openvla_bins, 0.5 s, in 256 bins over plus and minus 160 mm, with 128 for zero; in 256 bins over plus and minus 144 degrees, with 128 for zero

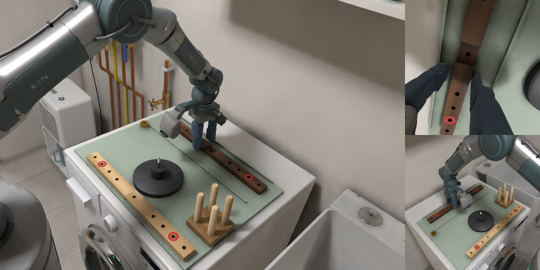R -16 31 1101, -10 79 60, -73 35 -59, 48. Camera 716, 10 -79 -60

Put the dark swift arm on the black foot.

127 131 129 128 128 128 23
